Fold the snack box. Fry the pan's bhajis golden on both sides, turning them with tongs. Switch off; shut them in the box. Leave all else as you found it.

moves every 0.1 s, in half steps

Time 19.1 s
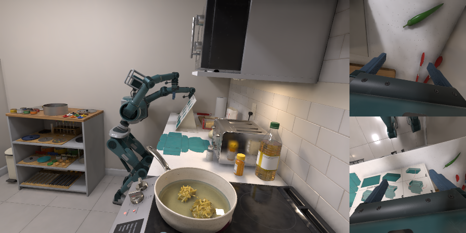C514 R502564680500600501506499600110e447526631 L549602738499600500506500600110e476552722

hold
hold
Le498492507
Le496486514
R499504490500500500460 L493490501500500500460
R501520459500500500460e502504453 L467462502500500500460
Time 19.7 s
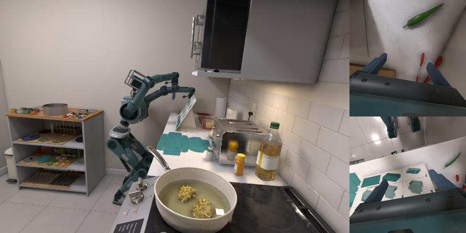C514 R502564680500600501506499600110e447525630 L549601738499600500506500600101e475550724

R501532428500500500460e501508422 L446434502500500500460
R500538412500500500460e494508415 L435422501500500500460
R500538415500500500460e490512419 L435424504500500500460e440444489
R501538416499500498460e496522416 L436424506500500500460e439446495
R501538414499500498460 L436422503500500500460e444456493
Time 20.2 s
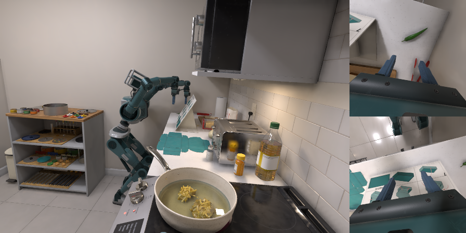C514 R502574659500600500506500600065e446529609 L533582739500600500506500600056e461536719

R501538414500500500460 L436424503501500502460e447464491
R500538415498500501460e492534427 L435424504500500500460
R501538416497500500460e496542426 L436424506500500500462
R501534425500500500462e491534438 L444432503e465484491
R501520456500500500500 L467462502
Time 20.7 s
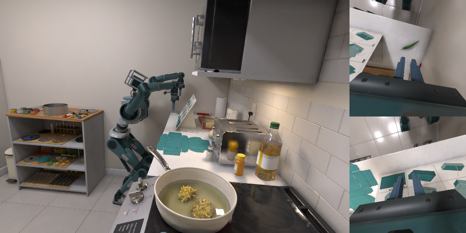C514 R502584637500600500506500600020e444537590 L517563740501600500506500600011e447528717

L490490501
R501500502
hold
hold
L500500500 B500499500
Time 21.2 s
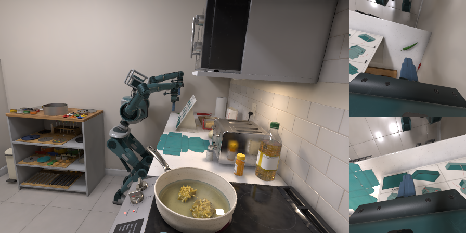C514 R502585635500600500506500600000e443538589 L515561740500600500506500600000e447528716

B500496500
B500494500
B500492500
B500490500
B500487500
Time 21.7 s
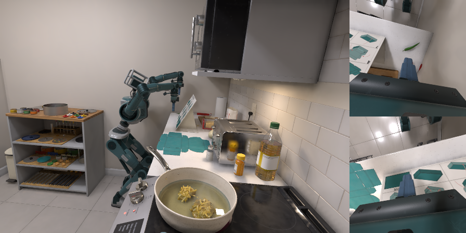C514 R502585632500600500506500600000e443538586 L515561737500600500506500600000e447528713

B500485500
B500483500
B500481499
B500479499
B500477500
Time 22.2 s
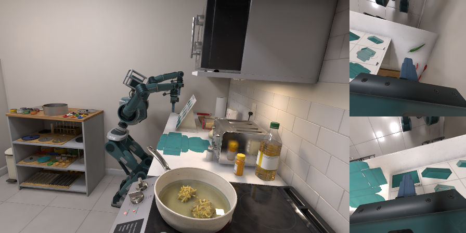C514 R501585623500600500506500600000e443538577 L515561727500600500506500600000e446528704

B500475500
B500474500
B500472499
B500470500
B500468500
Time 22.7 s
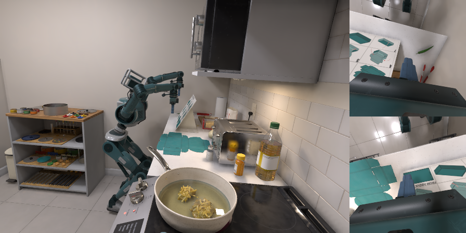C514 R500585608500600500506500600000e442538562 L514561713500600500506500600000e445528689

B500467500
B500466499
B500465499
B500463499
B500462500
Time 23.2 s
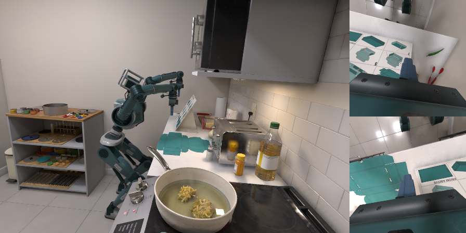C514 R499585590500600500507500600000e440538544 L513561694500600500506500600000e444528671

B500461500
B500461500
B500460499
B500459499
B500458499
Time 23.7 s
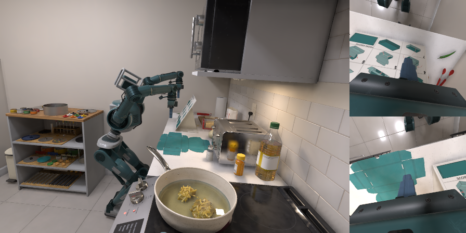C514 R498585569500600500507500600000e439538523 L512561673500600500506500600000e443528650

B500458500
B500458500
B500458500
B499458499
B499459499
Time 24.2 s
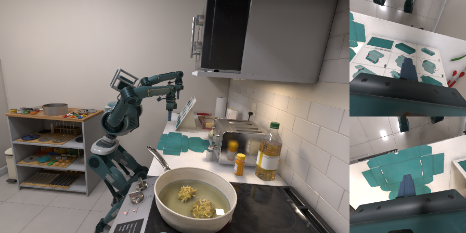C514 R496585547500600500507500600000e437538501 L510561651500600500506500600000e441528628

B500459499
B500459500
B500459500
B500460500
B500461499
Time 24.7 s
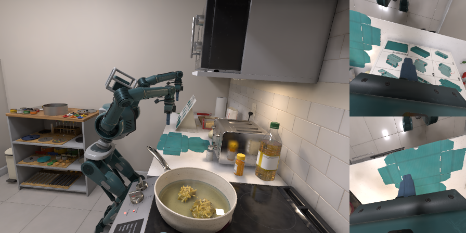C514 R494585525500600500507500600000e435538479 L509561629500600500506500600000e440528606

B500462499
B500463499
B500463500
B500465500
B500466500
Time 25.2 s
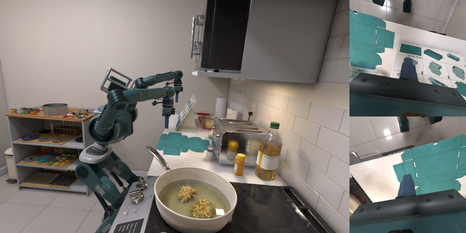C514 R493585505500600500507500600000e434538460 L507561609500600500507500600000e439528587

B500468499
B500469499
B500471500
B500473500
B500475500
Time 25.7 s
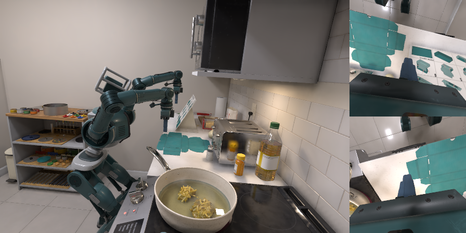C514 R492585489500600500507500600000e433538444 L506561593500600500507500600000e438528571

B500476500
B500478500
B500480499
B500482499
B500484500
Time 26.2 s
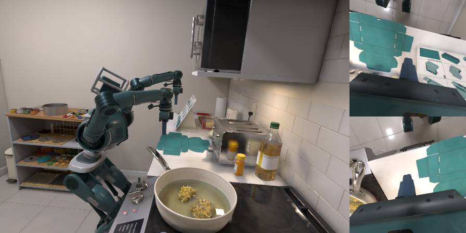C514 R491585478500600500507500600000e432538433 L506561582500600500507500600000e437528560

B500486500
B500489500
B500491500
B500493500
B500495500
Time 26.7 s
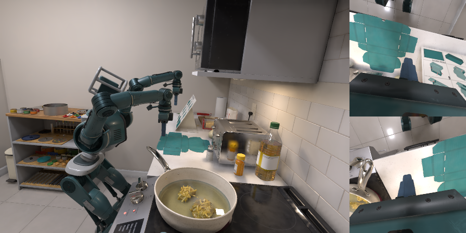C514 R490585472500600500507500600000e431538427 L505561576500600500507500600000e436528554

hold
hold
hold
R500496500 L500496500
R500488500e500488500 L500488500e500488500
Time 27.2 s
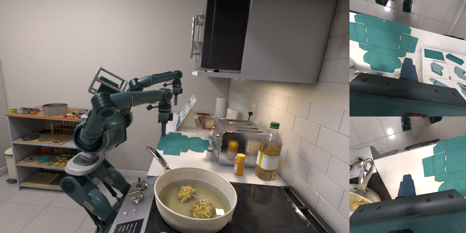C514 R490585472500600500507500600000e431538427 L505561576500600500507500600000e436528554

R500476500e500474500 L500476500e500474500
R500464500e500462500 L500464500e499462498
R500454500e500458500 L500454500e500458500
R500446500e500454503 L500446500e503456503
R500450500e498456501 L500450500e503456503
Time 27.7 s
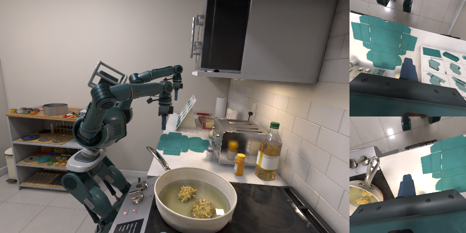C514 R490574472500600500507500600000e431528427 L505551576500600500507500600000e437519554

R500456500e500458500 L500456500e501456502
R500460500e500458500 L500460500e500458500
R500458500e500458500 L500458500e500458500
R500456500e500458500 L500456500e500458500
R500458500e500458500 L500458500e500458500
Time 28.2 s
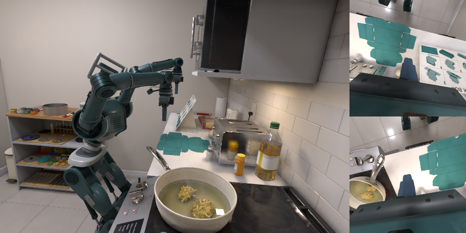C514 R490563472500600500507500600000e431517427 L505539576500600500507500600000e437508554

R500460500e500458500 L500460500e500458500
R500460500e500458500 L500460500e500458500
R500458500e500458500 L500458500e500458500
R500460500e499458498 L500460500e500458500
R500458500e500458500 L500458500e500458500
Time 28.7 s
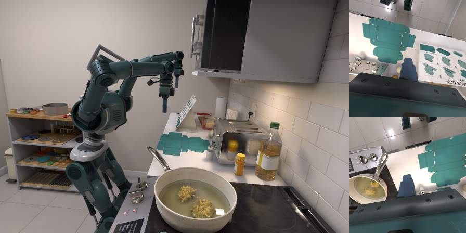C514 R490552472500600500507500600000e431506427 L505528576500600500507500600000e437496554

R500460500e500458500 L500458500e500458500
R500458500e500458500 L500458500e500458500
R500462500e500460497 L500464500e499458498
R500468500e500460497 L500470500e498458494
R500482500e500472497 L500480500e499470496
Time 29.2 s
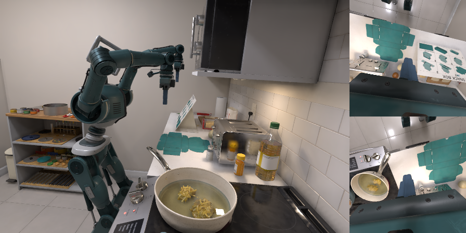C514 R490542472500600500507500600000e431495427 L505518576500600500507500600000e436485554

hold
hold
hold
hold
hold
hold
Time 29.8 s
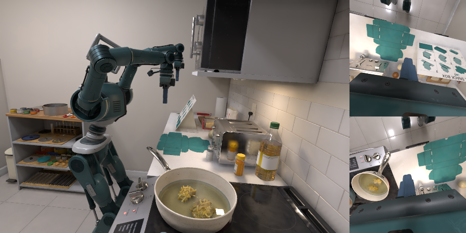C514 R490541472500600500507500600000e431494427 L505517576500600500507500600000e436484553

L501500504500498500500
L505498512500494497500
L507496517500490494500
L508496525501486492500
L512496532501482492500e507504502
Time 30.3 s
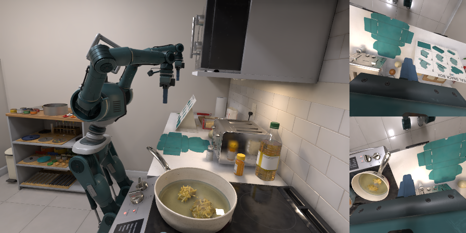C514 R490541472500600500507500600000e431494427 L507517580505600501499499600000e437484554

L514494541501478489500e510504502
L515492548502476487500e511504504
L513488555502472485500e510502505
L511486562501468483500e511504506
L512482569504464480500e511504506
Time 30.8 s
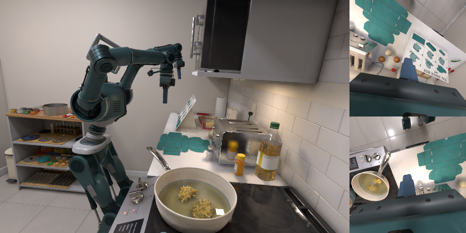C514 R490541472500600500507500600000e431494427 L510514594517598505473500596000e439485555

L512478577504462478500e514504507
L507472584505458475500e514504507
L502468591506456473500e515506508
L496462596508454472500e515506508
L492456600509452468500e515506508
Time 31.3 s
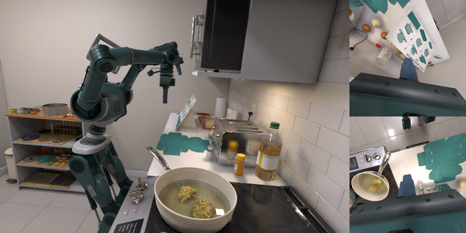C514 R490541472500600500507500600000e431494427 L511505618535591520439506579000e443486558

L482446604511450467500e517508507
L472438604514448464500e517510507
L463428604515448460500e517510507
L455420600517448459500e518510505
L443410595520448456500e518510505
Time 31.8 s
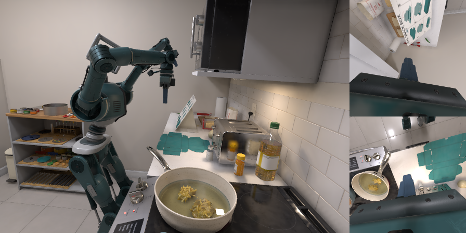C514 R490541472500600500507500600000e431494427 L502487645547572551414524545000e447488560

L430400590522446452500e518512505
L416384589525440441500e517512504
L412386591526436427500e513508502
L423412586522442422500e503504497
L440446577515452423500e496500495
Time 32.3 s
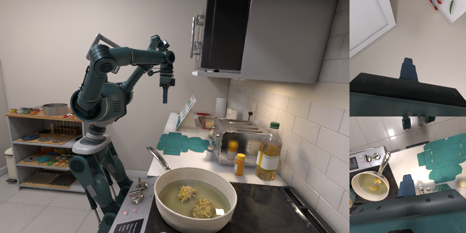C514 R490541472500600500507500600000e431494427 L481461668541530586429569510000e451490561

L450468570512460426500e492496494
L453480562512466426500e489494494
L451486553513468427500e489494494
L449490542515472429500e489494494
L450490534519476430500e489494494
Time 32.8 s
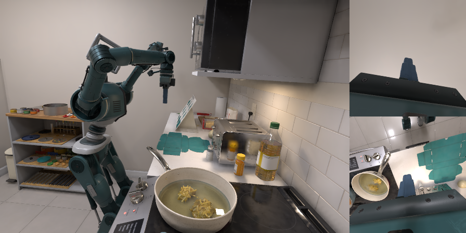C514 R490541472500600500507500600000e431494427 L468456682523497597485599507000e448488560

L456488523522480431500e490496495
L470480511526488429500e493496498
L490466498530496425500e497498500
L508456485532504419500e504500502
L529448472536512413500e510504505
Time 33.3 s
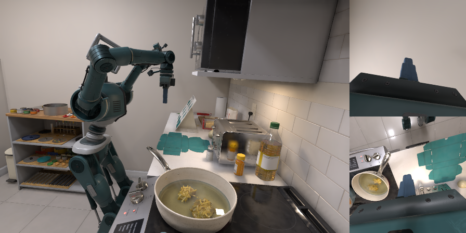C514 R490541472500600500507500600000e431494427 L464448682504463593550581531000e446487560

L536450463536518407500e512506508
L534462460532520403500e514506509
L527480461528520404500e514506509
L519500464520518408500e514508509
L512520468516516412500e512508508
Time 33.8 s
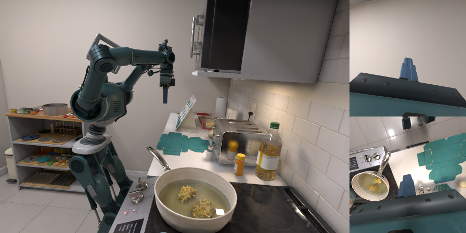C514 R490541472500600500507500600000e431494427 L471442672477448582595506530000e450489562

L509536471511512416500e512508508
L507548475508508421500e512508508
L507558475503506428500e509506508
L507564478499502432500e508504506
L509566476497500439500e509504508
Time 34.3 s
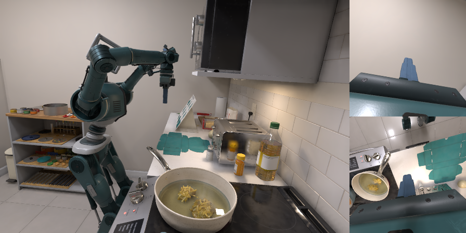C514 R490541472500600500507500600000e431494427 L474457665452469582578443523000e452491564

L511568477495498446500e508504506
L511566477493496453500e508506506
L511560477492494457500e507504508
L511556477491494465500e505504506
L511548479492494470500e504502505
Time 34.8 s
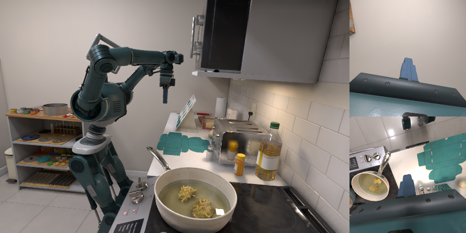C514 R490541472500600500507500600000e431494427 L477473659442494581550419530000e454492565

L510540481493496477500e504500505
L508532485494496481500
L505524488495496486500
L505514493
hold
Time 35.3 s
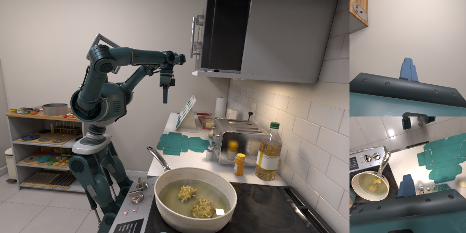C514 R490541472500600500507500600000e431494427 L478479656439505579538414535000e455493565

L500502500499500498500
hold
hold
L499500498500498503500
L488506495499488511500
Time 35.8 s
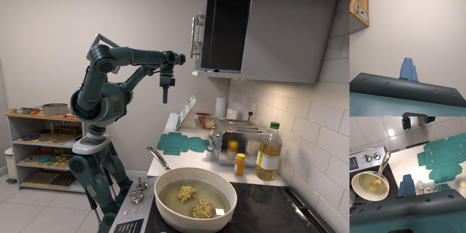C514 R490541472500600500507500600000e431494427 L478480656438505578538415536000e455493566

L478514490496476520500
R500500500 L474516486493470525500
L476514479494470527500
L478510472495468525500e519518507
L480510465494468524500e518518508
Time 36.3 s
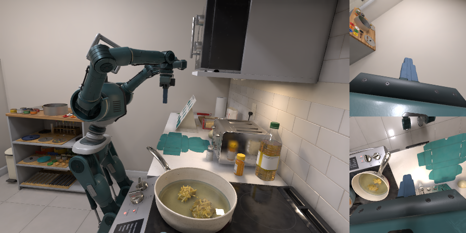C514 R490541472500600500507500600000e431494427 L472483650420493559544426551000e460498567

L483510459494466521500e518520505
L488512452494466521500e520524501
L491510447494466521500e520528496
L492512443493464519500e526542488
L496514437492464518500e531552484
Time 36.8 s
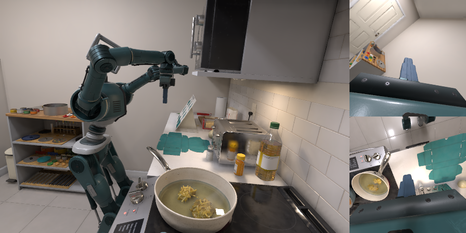C514 R490541472500600500507500600000e431494427 L469486637408479533538437568000e466505566

L500518433492464515500e530558482
L500520436491464514500e534572484
L500520439489462512500e536588487
L501518443488462511500e537600497
L501518446489462509500e533606508
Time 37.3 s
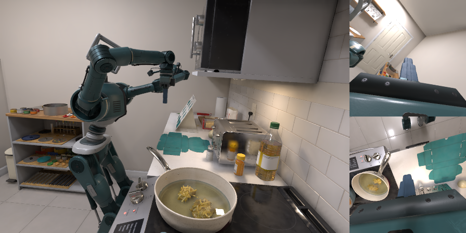C514 R490541472500600500507500600000e431494427 L469491620405470503519448583000e475525563

L499516448490462506500e528602520
L499512448491462505500e522596528
L501510446491460502500e516592534
L502512445493460501500e509588540
L505516442493460498500e504584547
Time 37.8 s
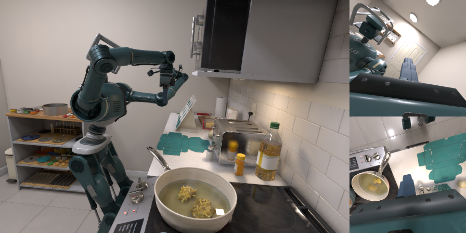C514 R490541472500600500508500600000e431494427 L469495606409467473490455589000e480550570

L507518438495460494500e499576551
L510524438496460490500e495572561
L511530440498462486500e489570566
L512536441498464483500e485564577
L514540443500466479500e482552582
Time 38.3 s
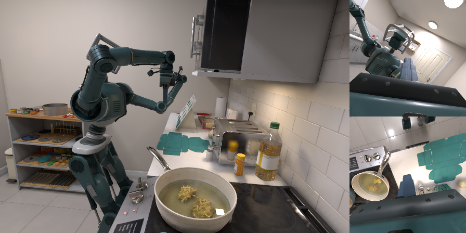C514 R490541472500600500507500600000e431494427 L472502590420477445456461581000e478569586

L513544448502468475500e477540586
L513546454503470470500e474528589
L514550458505474469500e473518590
L515554463505478466500e472508586
L515556468507482465500e469498583
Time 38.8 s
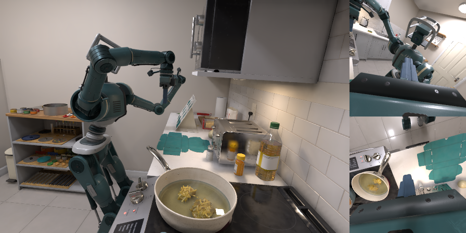C514 R490541472500600500507500600000e431494427 L475515578431500428430474567000e471576608

L514556474507484462500e471488576
L517558480508488461500e471482570
L517558483508490461500e473480561
L518558487511494461500e474476555
L518558490511496461500e477476547
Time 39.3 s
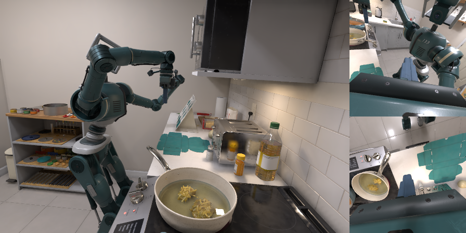C514 R490541472500600500507500600000e431494427 L479531574442528424420495559000e463572625

L519558494511500461500e479476540
L522558494511502461500e482478531
L523558496511504461500e486480526
R501504502 L523558496512506463500e489478523
R509522513 L524558497514510464500e490478519
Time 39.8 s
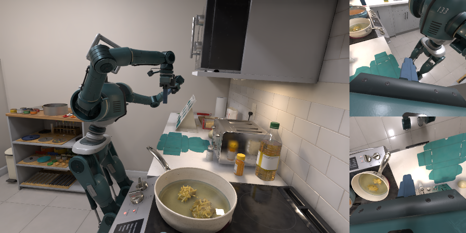C514 R491541472500600500508500600000e431494427 L485546572453554430424516563000e459566634

R518542527 L526558496515512463500e492472518
R523554533 L530560495515514466500e495474512
R523554536 L530558495516516467500e499472508
R522554534500498500500 L530558492516518467500e501476504
R522554534 L529556491516518467500e503474503
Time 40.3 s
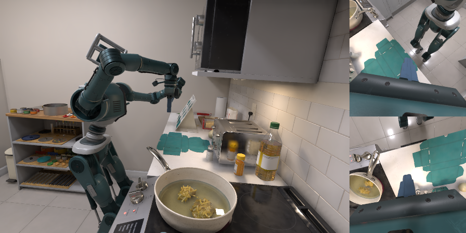C514 R496555481500600499507501600000e439496432 L493562571464576445442527576000e459559636

R522554534 L529556491516520470500e504472502
R522554534 L530554489517522471500e510474494
R523554533 L532552491519522473500e510470494
R523554533502500499500 L530550492520522474500e512476489
R522554534 L530546495520524474500
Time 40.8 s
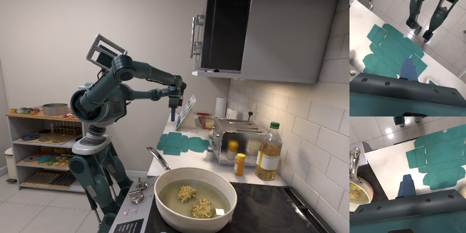C514 R502570490500600500507500600000e448501439 L500576569475591466466525591000e461553635

R523552536502498499500 L530542495519526476500
R522554534 L530542498520524477500
R523554536 L533538501521524476500
R523554536 L532534504521526476500
R522554534e530524537 L531532508521526479500
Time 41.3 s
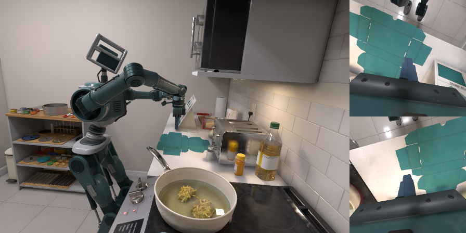C514 R508584499500600500506500600000e457507447 L509586569490599488492512599000e465553629

R522552534e527524537 L530528511521526479500
R521548533500498500500e526528536 L529522512521524482500
R513532521e516520521 L521512508514516488500
hold
R500500500
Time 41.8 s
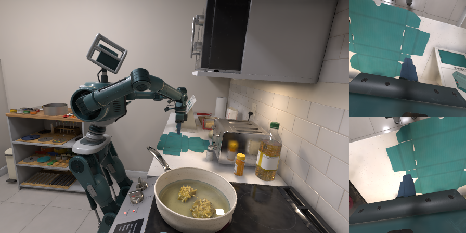C514 R511592504500600500505500600000e462512454 L514590571500600500507500600000e467552627

hold
hold
hold
R514528488 L516534512
R526558475 L531566526
R533576468500502500500e522562483 L540584534
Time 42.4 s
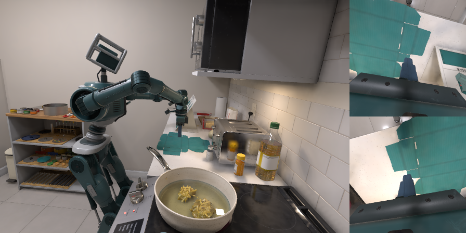C514 R514598502500600500505500600000e464516453 L517597573500600500507500600000e467555627

R533572471 L542580533
R527574473 L535582528
R521574482 L527580522
R511560491500502500500e512548495 L515566514502498499500
R503540495e505538488 L504546502
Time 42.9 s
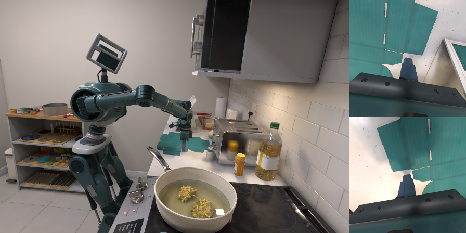C514 R520617496500600500506500600000e469531451 L525617580499600500507500600000e466562626

R491520481e497514479 L494522481
R484506469e489492470 L485506465499502498500
R480500459500502500500 L479504452
R480500459 L481504451
R480500459 L481504451
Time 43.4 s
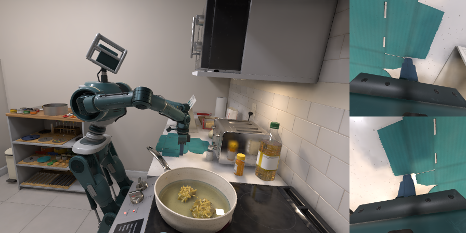C514 R516619488500600500508500600000e466531443 L521619572500600500507500600000e467564624

R480500459500502500500e480496456 L482504452500502500500
R479500457e479504452 L482504455
R480500459e480506456 L483504454498502501500
R485500468 L484504461
R494496481 L493502474
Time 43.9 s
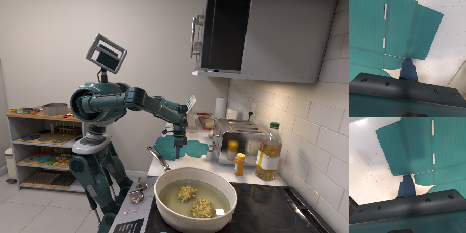C514 R511619478500600500509500600000e461531433 L517619560500600500509500600000e470565619

R511476509 L519484486
R529458533 L545468487
R549466559 L573468489
R560488572 L587484487
R563508578 L594496486
